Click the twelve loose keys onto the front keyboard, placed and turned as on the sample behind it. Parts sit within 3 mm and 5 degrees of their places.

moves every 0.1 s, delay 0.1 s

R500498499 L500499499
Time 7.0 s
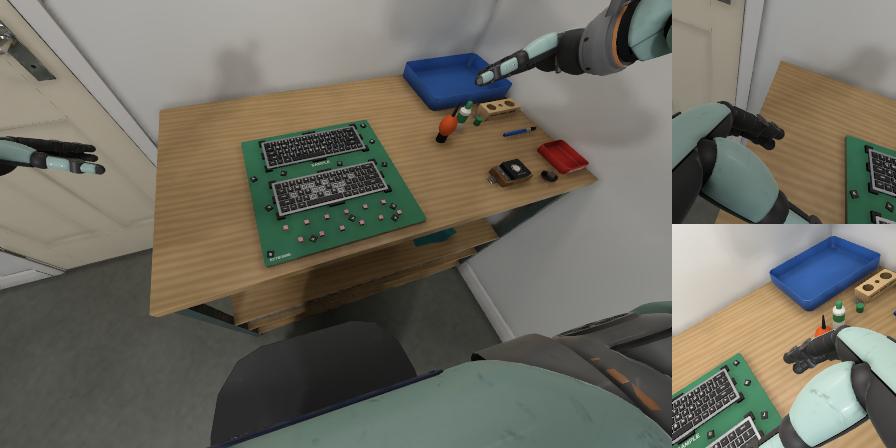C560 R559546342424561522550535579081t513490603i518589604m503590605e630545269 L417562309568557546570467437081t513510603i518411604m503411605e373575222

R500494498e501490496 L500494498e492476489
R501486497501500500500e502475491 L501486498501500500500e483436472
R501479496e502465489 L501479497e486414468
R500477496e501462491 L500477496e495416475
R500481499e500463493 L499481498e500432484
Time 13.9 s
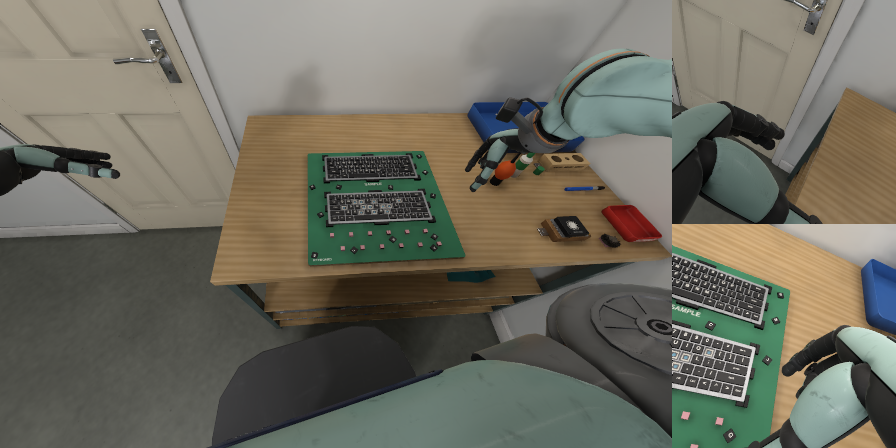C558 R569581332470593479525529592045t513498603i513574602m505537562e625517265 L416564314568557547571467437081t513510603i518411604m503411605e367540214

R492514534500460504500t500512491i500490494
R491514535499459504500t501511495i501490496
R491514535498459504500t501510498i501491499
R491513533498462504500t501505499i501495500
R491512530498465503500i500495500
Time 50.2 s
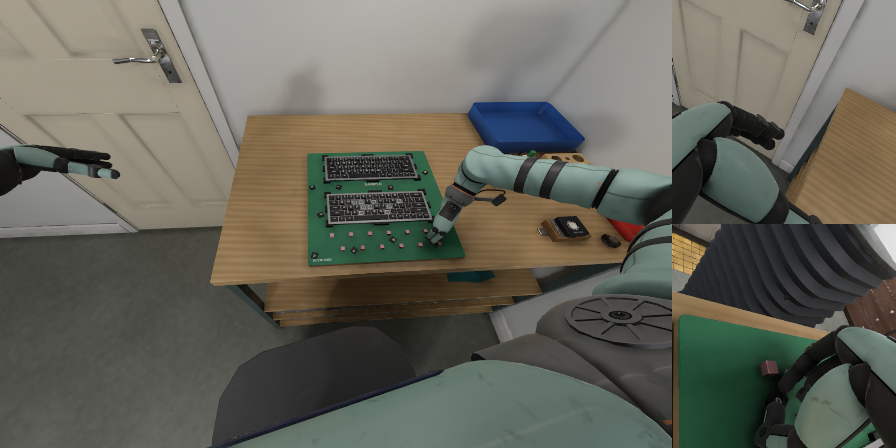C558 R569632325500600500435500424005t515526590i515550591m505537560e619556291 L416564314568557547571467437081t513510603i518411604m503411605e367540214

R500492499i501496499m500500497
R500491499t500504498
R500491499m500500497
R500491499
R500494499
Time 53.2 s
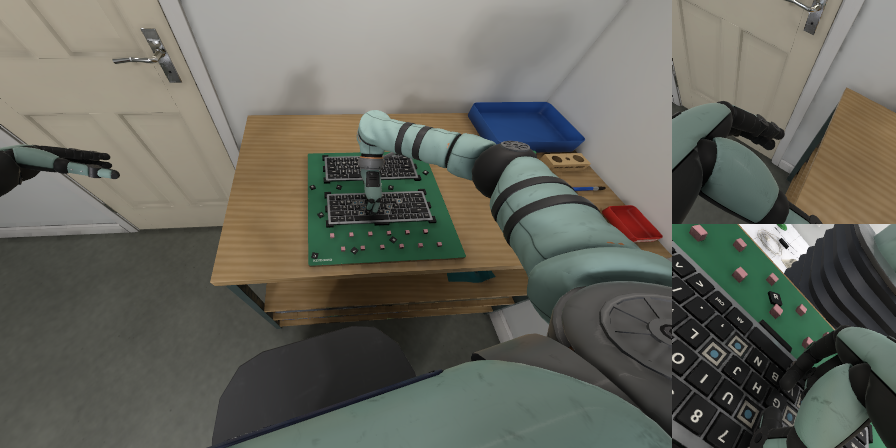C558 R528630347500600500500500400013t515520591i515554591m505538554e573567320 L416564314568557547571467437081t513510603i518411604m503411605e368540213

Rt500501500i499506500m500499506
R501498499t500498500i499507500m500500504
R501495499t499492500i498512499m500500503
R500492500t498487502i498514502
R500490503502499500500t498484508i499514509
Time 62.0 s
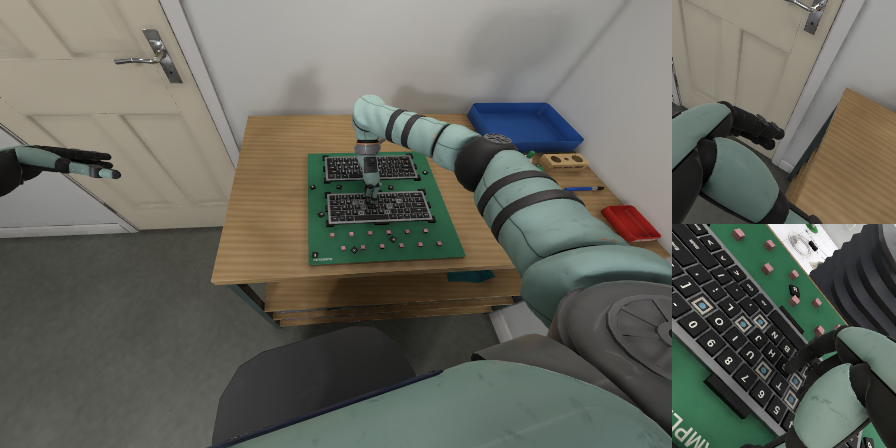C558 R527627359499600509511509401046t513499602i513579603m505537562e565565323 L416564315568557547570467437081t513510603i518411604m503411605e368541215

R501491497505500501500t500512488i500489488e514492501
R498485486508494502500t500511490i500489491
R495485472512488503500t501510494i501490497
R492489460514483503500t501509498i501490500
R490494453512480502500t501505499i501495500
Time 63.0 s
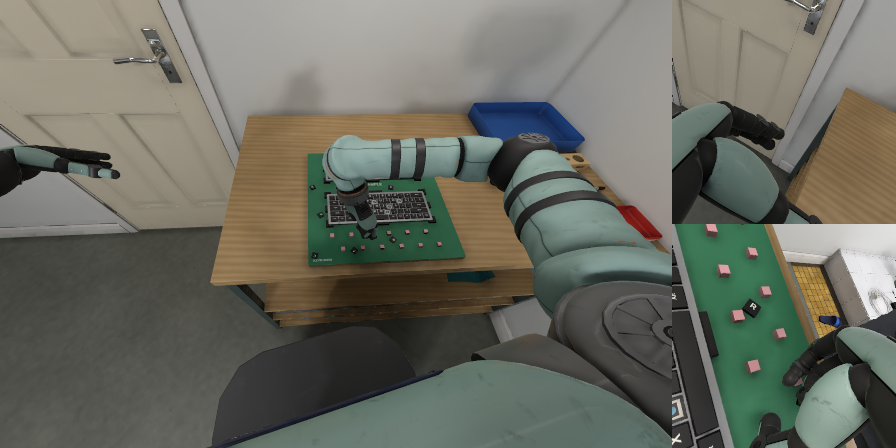C558 R517625321491598516565518426017t514518591i514558592m505537562e573563321 L416564314568557547571467437081t513510603i518411604m503411605e368540214

R491513471484486490500t500503499i501496498m500500499
R495508483490492494500t500502500i500499500m500499500
Rt500501500i500499500m500499500
Rt500501501i499502501m500500501
Rt500501500i500501500
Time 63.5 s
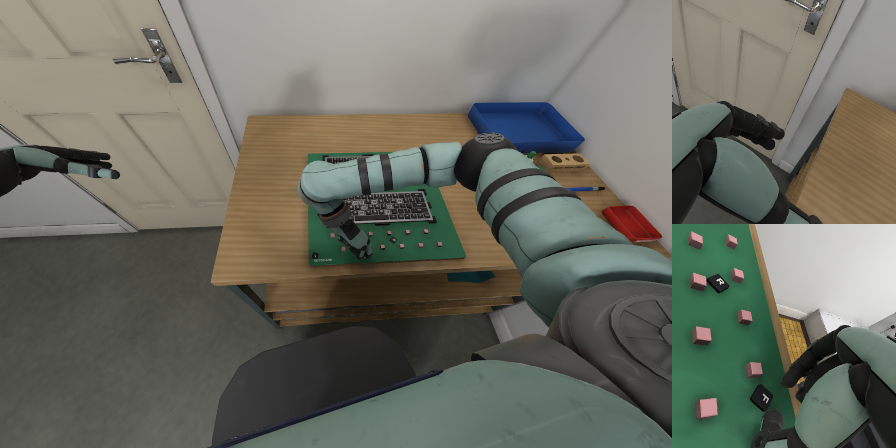C558 R515629313500600500575500434013t514520590i514556591m505536562e564565322 L416564314568557547571467437081t513510603i518411604m503411605e368540213

Ri500501500
hold
R501499500
hold
hold
R503503500500497500500
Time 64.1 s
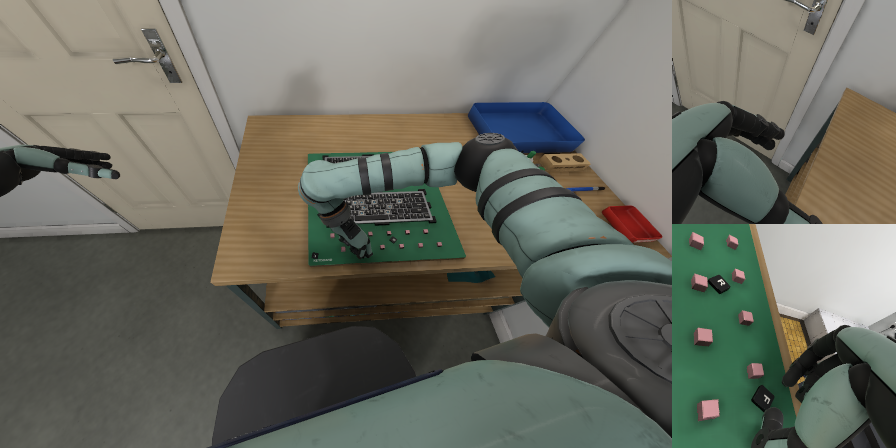C558 R515629313500600500575500434013t514521591i514557591m505536563e564565322 L416564314568557547570467437081t513510603i518411604m503411605e368540213

R504506501500495500500
R503507501
R502506500
R501503500
hold
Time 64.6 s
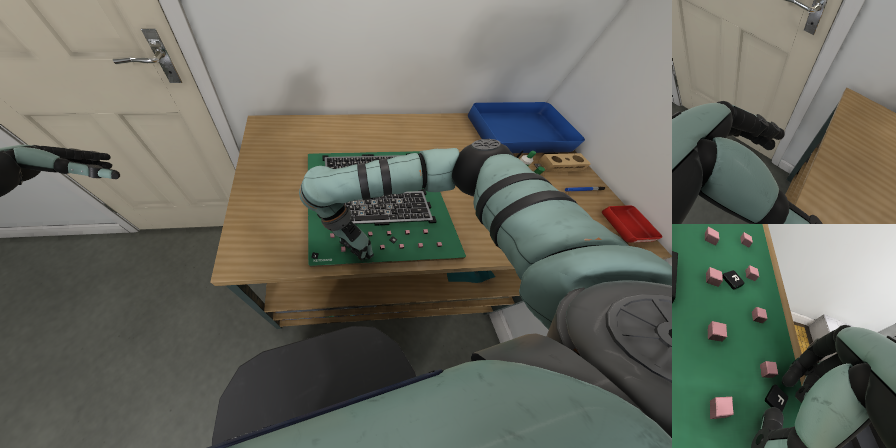C558 R516632314500600500578500438013t514521591i514557591m505536563e564567321 L416564314568557547570467437081t513510603i518411604m503411605e368540213

R501499499
Rt500503500i500497500
Rt501505500i501495500
hold
Ri501495500
Rt500502500i500495500
Ri500495500
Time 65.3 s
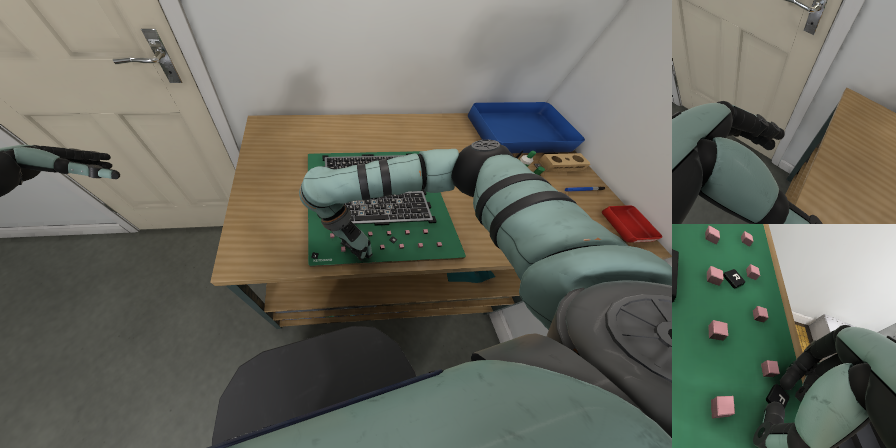C558 R516633314500600500578500438006t515526591i515552591m505536563e564567321 L416564314568557547571467437081t513510603i518411604m503411605e368540213

Rt500498499i500499499
Rt500501498i500498498m500500498
Rt500502498m500500497
R501497499t500504499i500497499
R501494499m500500497
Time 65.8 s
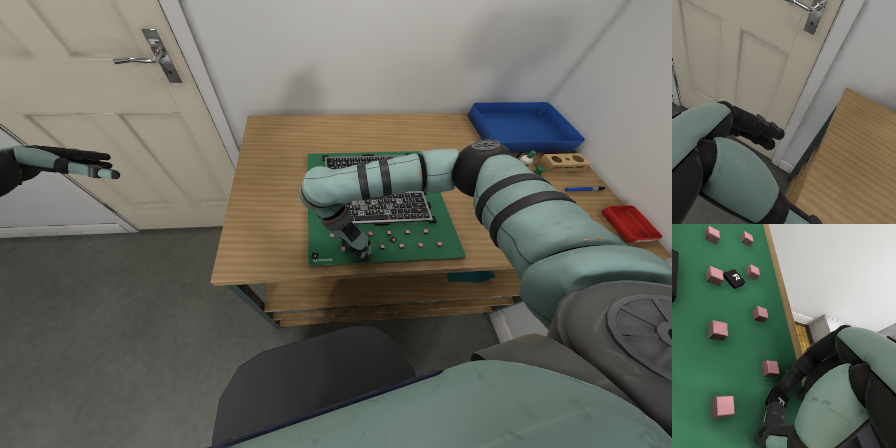C558 R516633314500600500578500438005t515525590i515550591m505537561e564567321 L416564314568557547571467437081t513510603i518411604m503411605e368540214

R501492500m500500497
R501491500i501496499
R501491499t501504499m500500497
R501492499
R501495499
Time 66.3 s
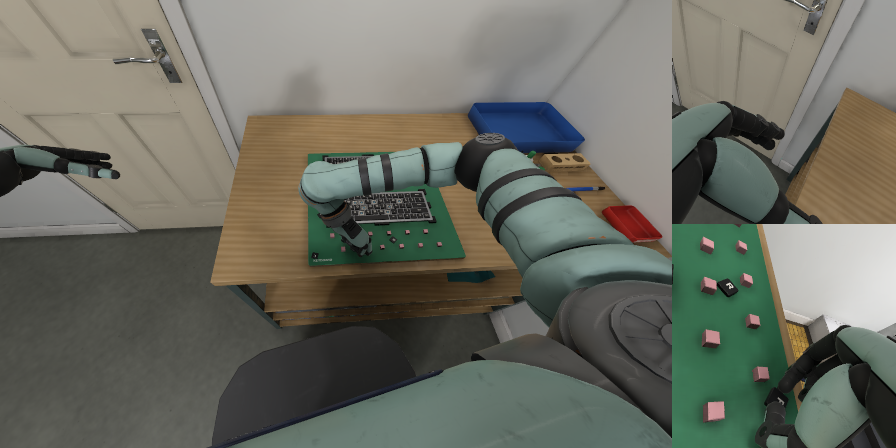C558 R516629314500600500578500437005t514526590i515550592m505537557e564564322 L416564314568557547570467437081t513510603i518411604m503411605e368540213

Rm500501498
hold
hold
R502497504501510501500
R504496509503520503500
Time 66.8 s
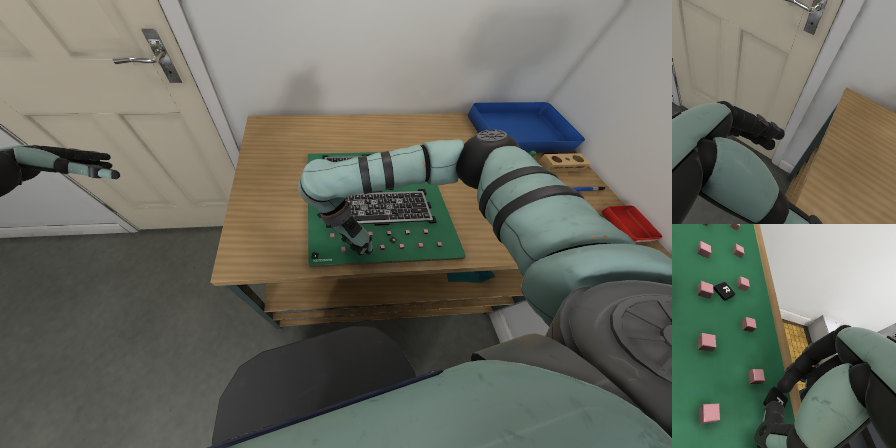C558 R516628314500600500577500436005t515526591i516549592m505538554e565564322 L416564314568557547570467437081t513510603i518411604m503411605e368540213

R505496512506527505500
R506495514508533507500
R507495516509537510500
R507496517510540513500e542510484
R507497519508543514500
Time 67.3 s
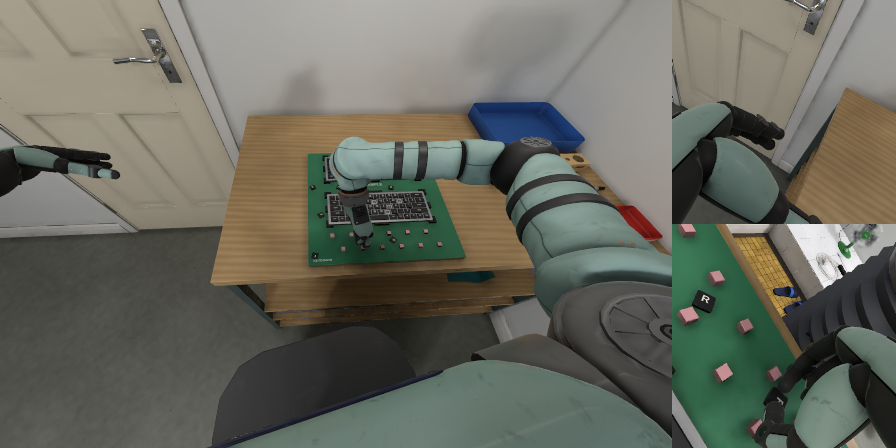C558 R518626322491598517525518405005t515526591i516549592m505538554e579564319 L416564314568557547570467437081t513510603i518411604m503411605e368540213

R506497521504544514500
R506498522499544513500
R506500522495545511500
R505501522490544508500
R504502522486542505500
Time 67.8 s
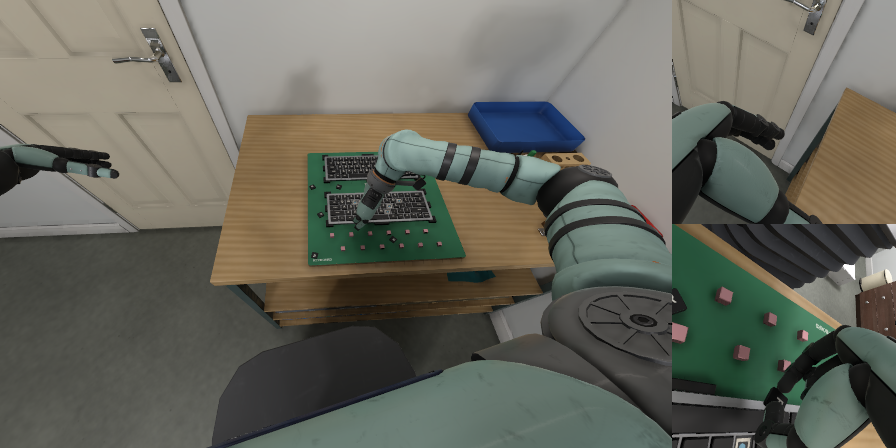C558 R521625335490596526440515421005t515526591i516549592m505538554e598568308 L416564314568557547570467437081t513510603i518411604m503411605e367540213

R504503520485540502500
R504503519486537500500
R503503516488532500500
R503502513491527499500
R502501509495520499500
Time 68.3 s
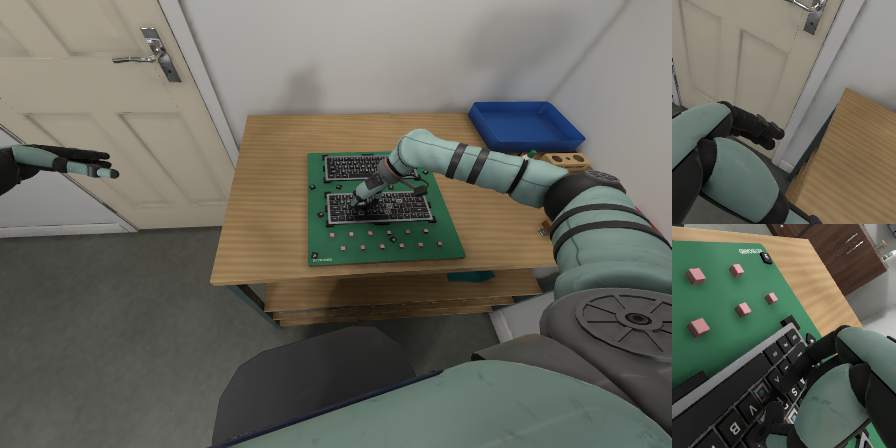C558 R523628345499600503403500477005t515526591i516549592m505538554e601569306 L416564314568557547571467437081t513510603i518411604m503411605e367540213

R501501506498513500500
R501503502500507500500
R501504499
R501503499
R500502499t500503499
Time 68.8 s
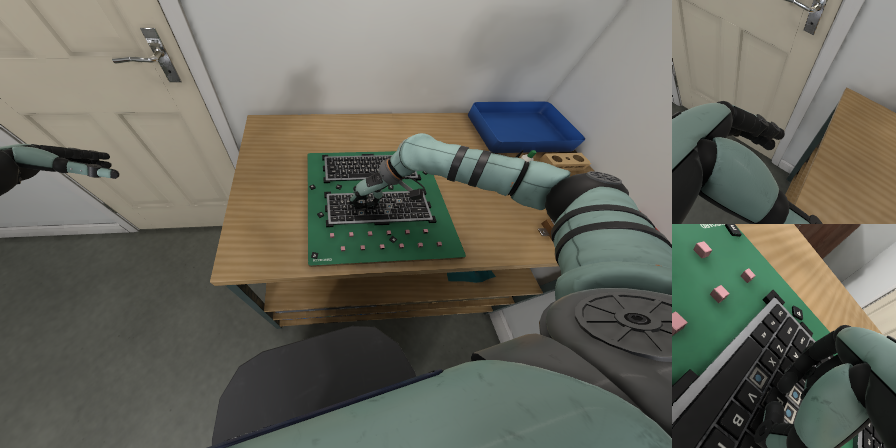C558 R524630347500600500400500495005t515526591i516549592m505538554e601569306 L416564314568557547571467437081t513510603i518411604m503411605e367540213

R500501499t500501500i500499500
Rt500499500i500501500
Ri500502500
Rt500497500i500503500
Rt500496500i500504500
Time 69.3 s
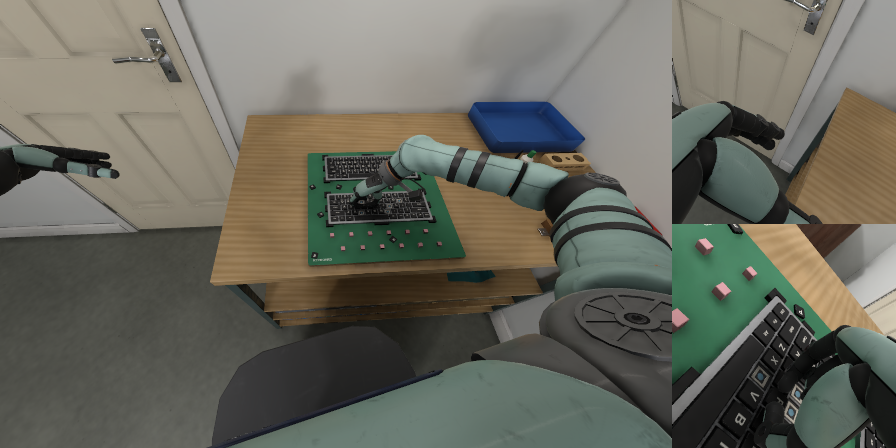C558 R524630348500600501400500495006t515525591i516550591m505538554e601570306 L416564314568557547571467437081t513510603i518411604m503411605e367540214

Rt499493501i499508501m500500501
Rt499493500i498509500m500499504
Ri498508500m500500505
Ri498506500m500500505
Rt499494499i498508500m500500504
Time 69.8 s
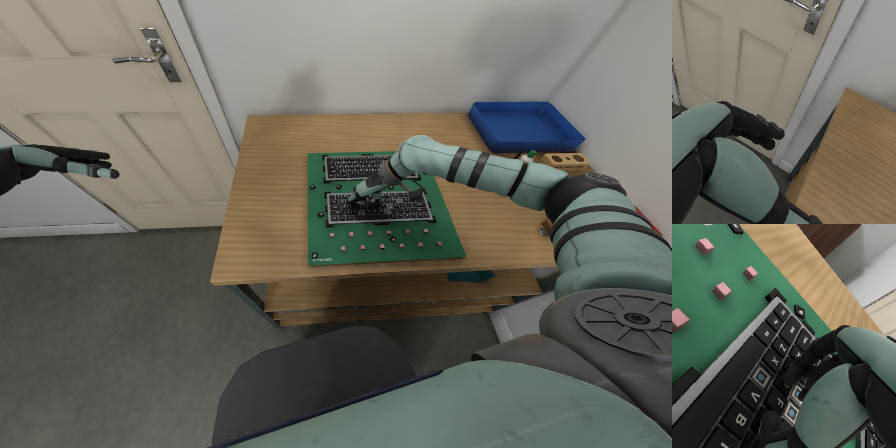C558 R524631348500600501400500495018t514518590i514559591m505537559e601570306 L416564314568557547571467437081t513510603i518411604m503411605e367540213

R500496499t498489500i498513500m500499503
R501492499t498486505i497520503
R505489500500500498500t500486511i499518510m500500501
R509487500500500496500t501490512i500508511
R513487500500500494500t500494507i501502508
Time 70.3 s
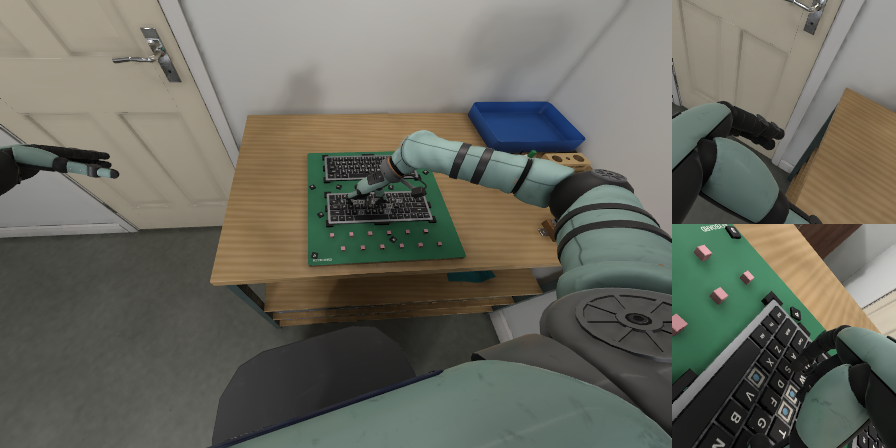C558 R525627348502600500400502495044t513503598i511581598m505536562e602568306 L416564314568557547571467437081t513510603i518411604m503411605e367540213

R514488500500500494500t500498503i501498504
R514490501500500494500
R511494500500500495500
R506496500i500499500
hold
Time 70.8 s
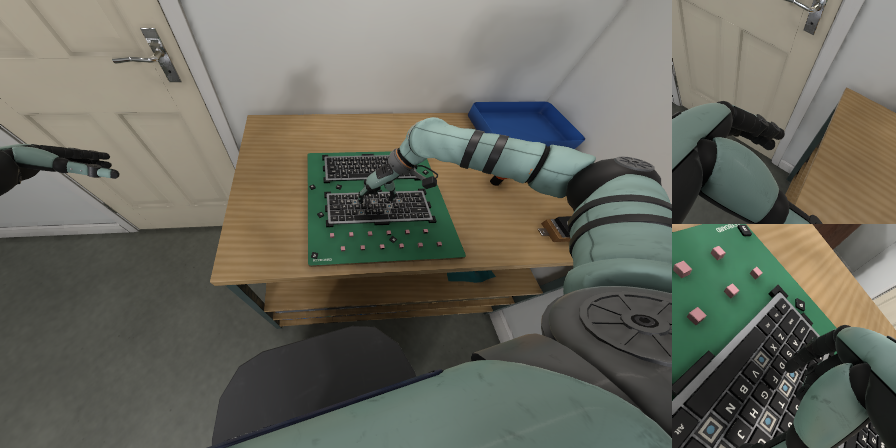C558 R532623348512599501401512495047t513499603i513581603m505537562e604562306 L416564314568557547571467437081t513510603i518411604m503411605e367540213

hold
hold
R506502499
R510506499
R507507499
R503507499
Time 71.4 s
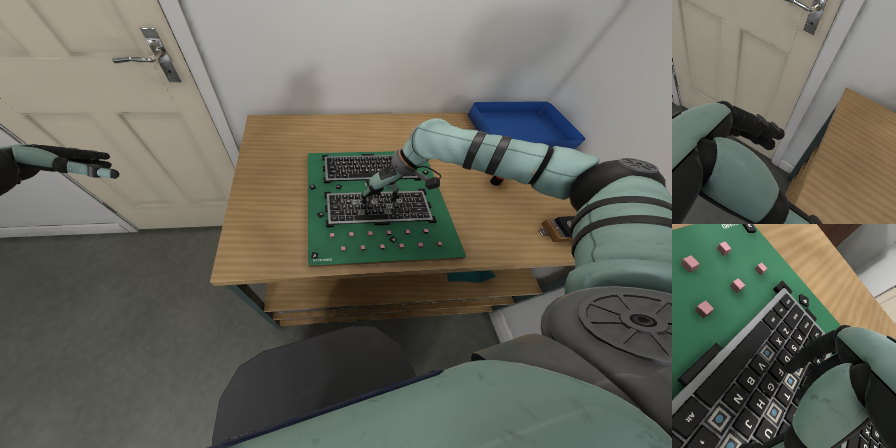C558 R534624348512599501401512495047t513499603i513580603m505537562e605562305 L416564314568557547570467437081t513510603i518411604m503411605e368540213

R501506499
R500507499
R500510499
R501512500
R502512500
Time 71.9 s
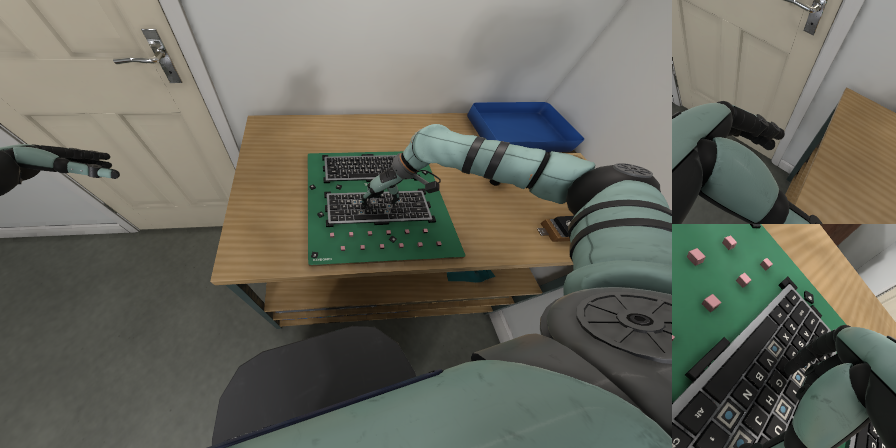C558 R534627349510599501401510495046t513499603i512578603m505537562e605564305 L416564314568557547571467437081t513510603i518411604m503411605e367540214

Ri501503501
R502511500500500496500i501504501
hold
R503511500i501505501
R503510500t499501498i500501498
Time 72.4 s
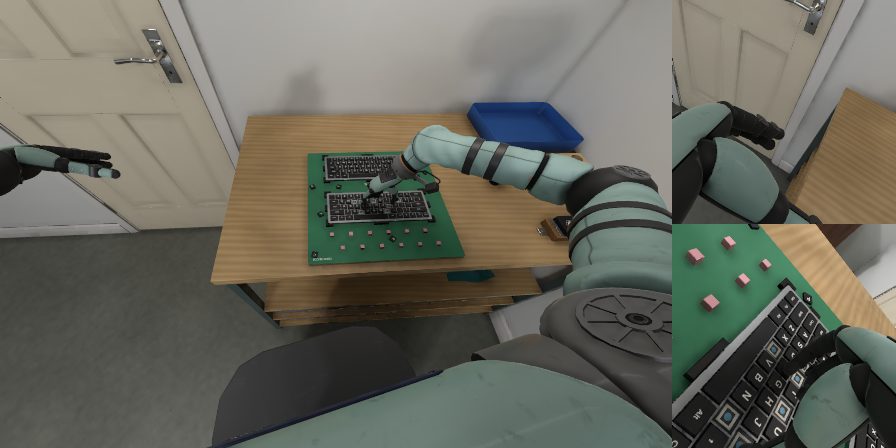C558 R534627349509600501401509495045t513499603i513577603m505537562e605564306 L416564315568557547571467437081t513510603i518411604m503411605e367541215

R503501500t500506493i500494490
R503491500501500497500t500511488i500489489
R504485504509501503500t500512490i501488491
R508486507517502509500t500510493i501490496
R512491510521503511500t501509497i501491499e521498479
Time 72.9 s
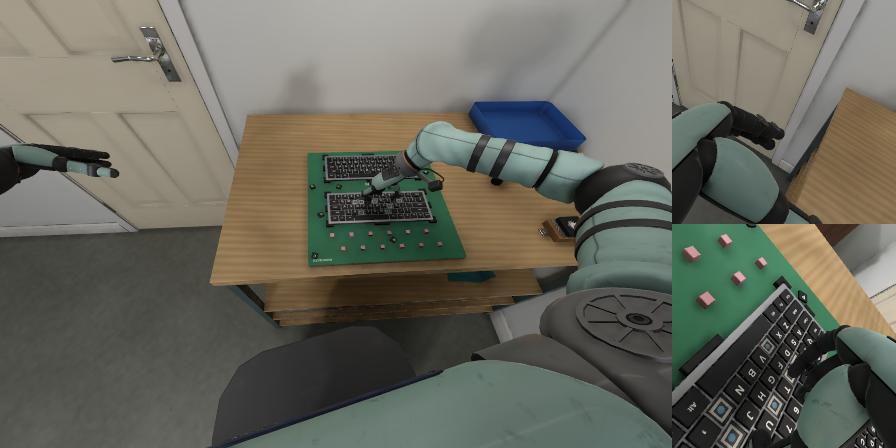C558 R535624349508599506400508496030t513509593i513568592m505537562e608562302 L416564314568557546570467437081t513510603i518411604m503411605e368540213

R513495514521505510500t501505499i501495500
R513500519513506507500t501503500i501495500
R513504522503506503500t500501500
R512508523492506499500t500501500
R511509522482506497500t500502500
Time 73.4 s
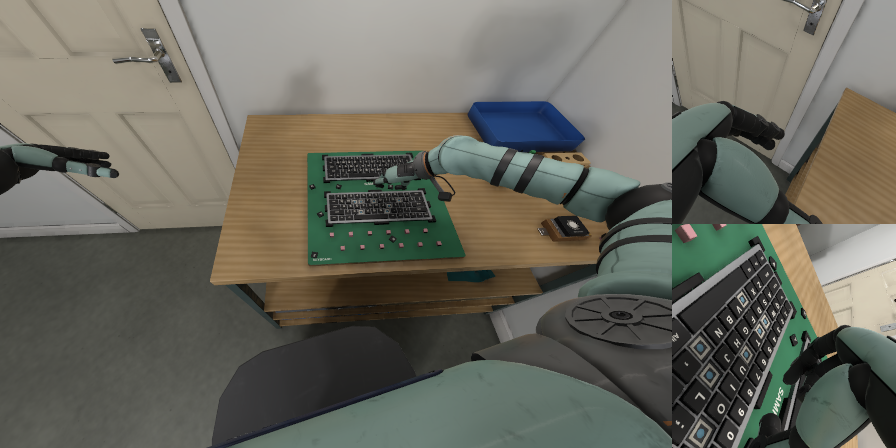C558 R541623360495595532400493505018t514517590i514558591m505537562e614563296 L416564314568557547571467437081t513510603i518411604m503411605e367540214

R509511518478505498500t501504500
R507511514480504499500t500502499i500497499
R504506507488502499500t500501500i500499500
Rt500501500i500499500
Rt500503499i500497499m500500498
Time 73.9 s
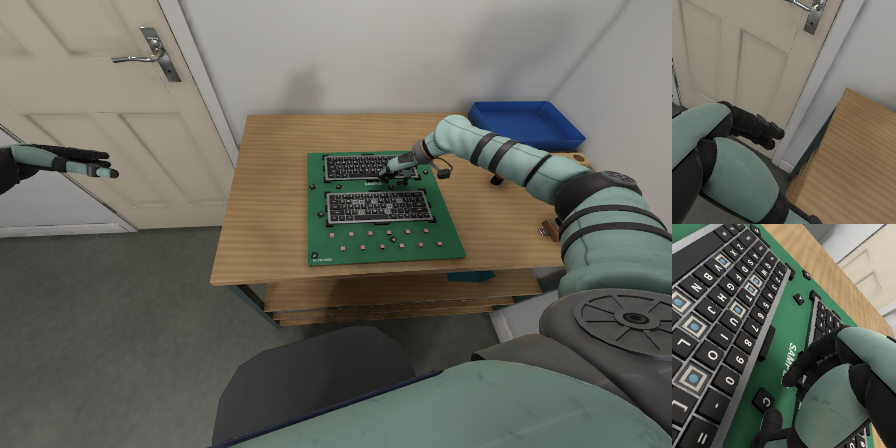C558 R546629368500600500401500514014t514520590i515556591m505537562e603567305 L416564314568557547571467437081t513510603i518411604m503411605e367540213

Rt500501500i500501500m500500501
Rm500500501
R500499500
R500501499500501500500
R500504496
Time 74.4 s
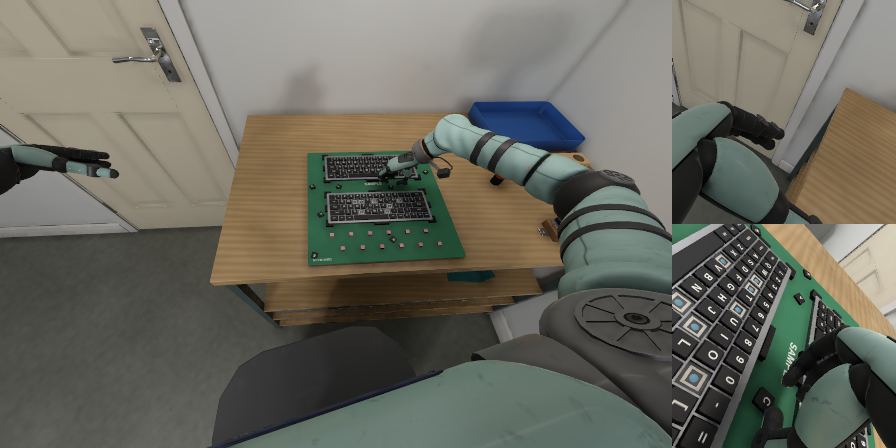C558 R546629368500600500401500514012t514522590i515557591m505537563e603567305 L416564314568557547571467437081t513510603i518411604m503411605e367540213

R501506496
R501506497
R500504499
R500501499
R500499499
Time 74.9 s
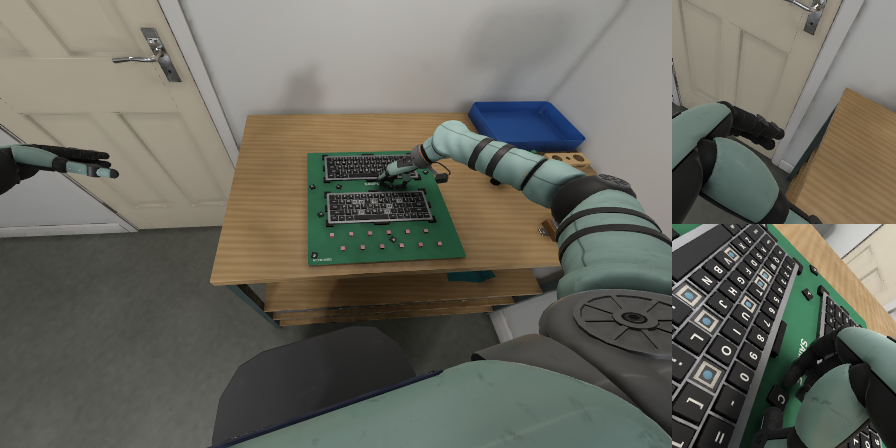C558 R546632367500600500401500515013t514521590i515557591m505537563e603569305 L416564314568557547571467437081t513510603i518411604m503411605e367540213

hold
Rt500505500i500496500
hold
Ri500496500
Ri500496500
Ri500496500
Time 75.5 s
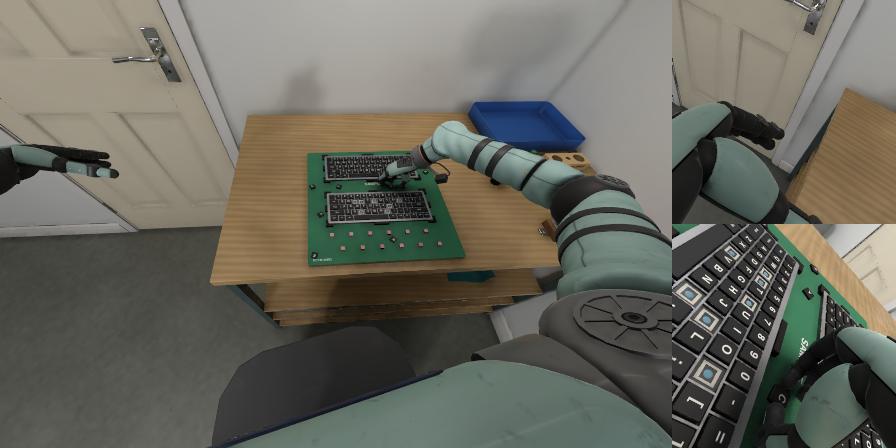C558 R546632367500600500401500515007t514526590i515554591m505537563e603569304 L416564314568557547571467437081t513510603i518411604m503411605e367540213

Rt500501500i500496500
Rt500499500i500500501
Rt500500499i500499499m500500499
Rt501502498i501497498m500500497
Rt501502499
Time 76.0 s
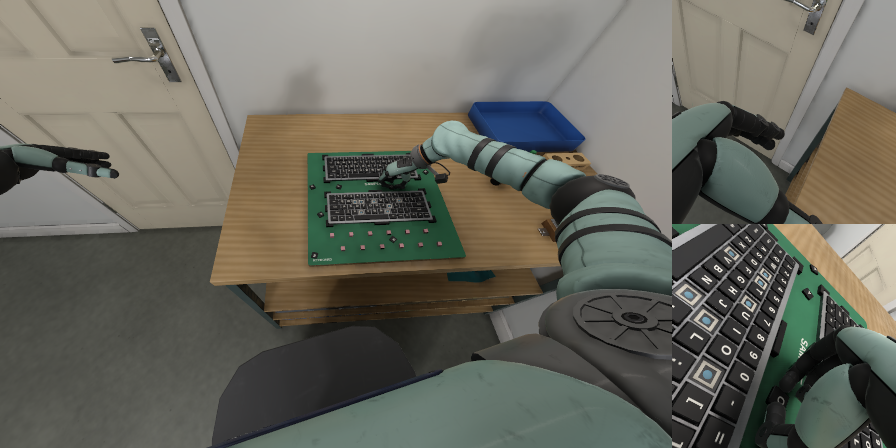C558 R546632367500600500401500515005t514526590i515551592m505537563e603569305 L416564314568557547571467437081t513510603i518411604m503411605e367540213

R500498499t501503499i501496499m500500497
R500495499m500500497
R500493499
R501491499t500504499m500500497
R501490499
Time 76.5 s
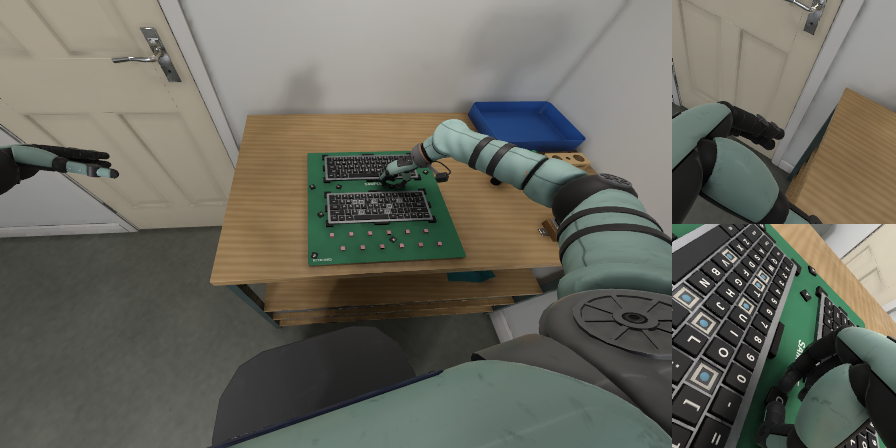C558 R546631367500600500401500515005t515526590i516550591m505537558e603568304 L416564314568557547571467437081t513510603i518411604m503411605e367540213

R500491499
R500493499m500500498
hold
R500498499
hold
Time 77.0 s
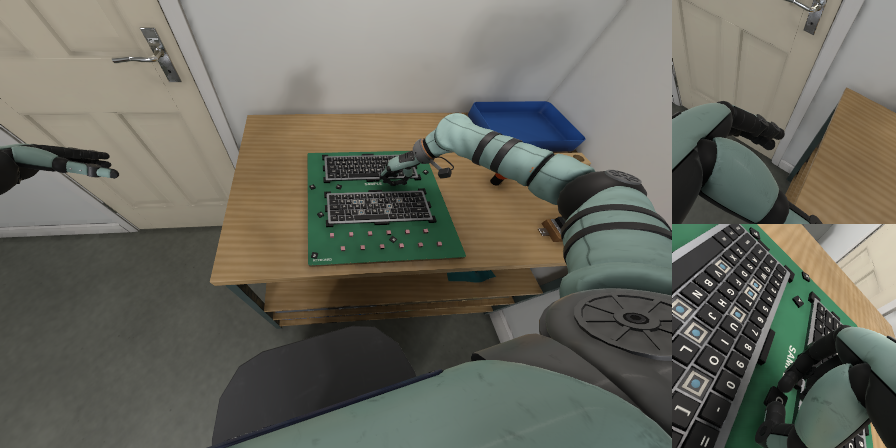C558 R546628367500600500401500515005t514526590i516550592m505537555e604567304 L416564314568557547571467437081t513510603i518411604m503411605e367540213

hold
R491495488507498501500
R480492476515496502500
R472492468517494503500
R467495464513492503500e509497492
R465500465499492500500
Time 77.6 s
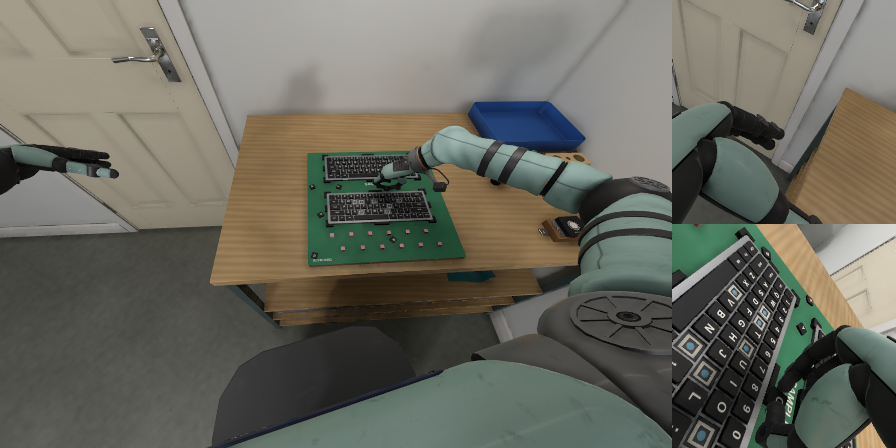C558 R538626359497598518401496509005t514526590i516550592m505537555e610565299 L416564314568557547570467437081t513510603i518411604m503411605e367540213

R466504469485493497500
R473506476483494496500
R481506483488495497500
R491504490494497498500
R498503496
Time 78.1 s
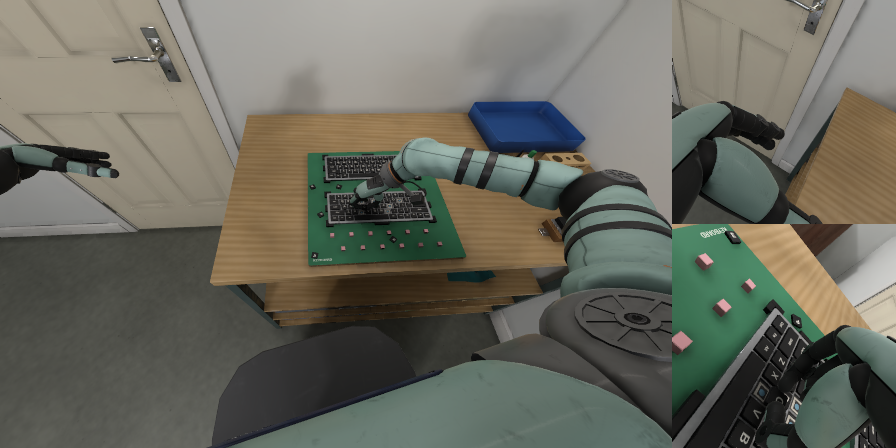C558 R522628343500600502400500497005t514526590i516550592m505537555e604567305 L416564314568557546571467437081t513510603i518411604m503411605e368540213

R500503498
R501503499i500497499
R501502500t500501500i500499500
Rt500499500i500501500
Rt500498500i500502500
